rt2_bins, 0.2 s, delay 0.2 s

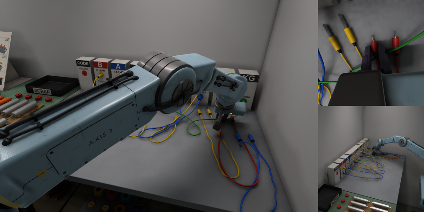R 756 -371 835, 50 3 -86, 5 -100 0, 15. Base. Camera 38 -300 1238, 86 21 -47, 25 -97 1

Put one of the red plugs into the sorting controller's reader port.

0 128 128 128 128 128 128 255 128 128 128
